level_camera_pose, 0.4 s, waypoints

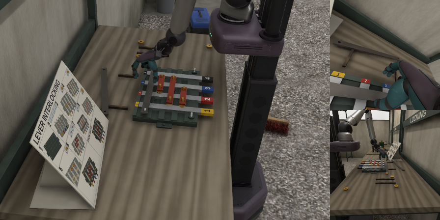R -36 866 1367, 0 100 0, -92 0 39, 69, tips 15 6 125, 23 89 126, 6 89 125, -10 40 66, -22 39 60. Base. Camera 951, 3 60 80, 100 -5 0
R491716592500600500408500539069t500500500i500500500m500500500r500500500l500500500 B500500500

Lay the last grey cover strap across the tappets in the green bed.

R462716593500600500400500504039t500513500i500486500m500485500
